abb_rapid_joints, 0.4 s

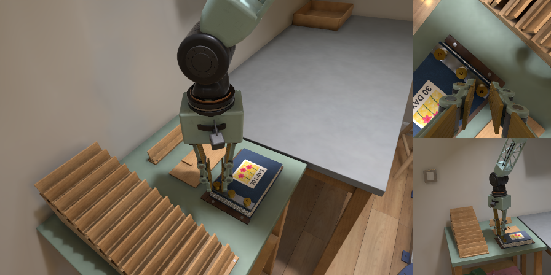R joints -12 51 95 0 34 79, 849 174 65, 0 0 -100, 92 39 0, 25. Torso joints 163. Base. Camera 664 544 574, 36 -66 -66, -90 -42 -7
MoveAbsJ [-12.0,50.9,94.6,-0.1,34.4,79.0], vmax, fine, tool0;
g_MoveTo 24.9;
Set_torso [162.9];
Set_base [0.0,0.0,0.0];

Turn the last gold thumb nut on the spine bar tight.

MoveAbsJ [-12.0,50.9,94.6,0.1,34.3,41.1], vmax, fine, tool0;
Set_base [-0.1,0.0,0.0];
